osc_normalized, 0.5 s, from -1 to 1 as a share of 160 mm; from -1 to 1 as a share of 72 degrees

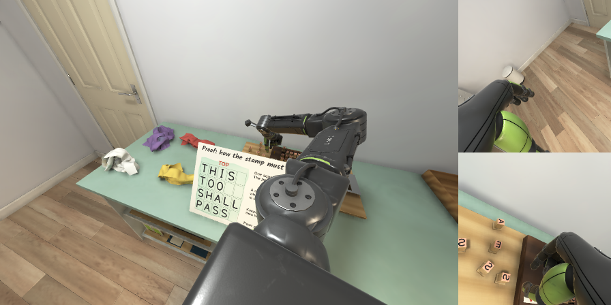R 197 -755 88, -8 2 -100, -16 -99 0, 11, tips 15 28 124, 15 66 125, 6 43 74, -10 40 66, -22 39 60. L 525 267 374, 0 0 -100, -100 0 0, 96, tips 15 12 123, 21 -106 124, 4 -106 125, -13 -107 122, -28 -104 102. Base. Head -60 40. Camera 64 -76 616, 38 -66 -65, -87 -50 0

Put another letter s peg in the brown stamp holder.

[0.342, -0.004, -0.088, -0.013, -0.053, -0.115, 0.78, 0.000, 0.000, 0.000, 0.000, 0.000, 0.000, 0.000, 0.000, 0.000, 0.000, 0.000, 0.000, 0.000, 0.000, 0.000, 0.002, 0.002, -0.001, 0.000, 0.000, 0.000, -1.00, 0.000, 0.000, 0.000, 0.000, 0.000, 0.000, 0.000, 0.000, 0.000, 0.000, 0.000, 0.000, 0.000, 0.000, 0.000, 0.000, 0.000, 0.000, 0.000, 0.000]
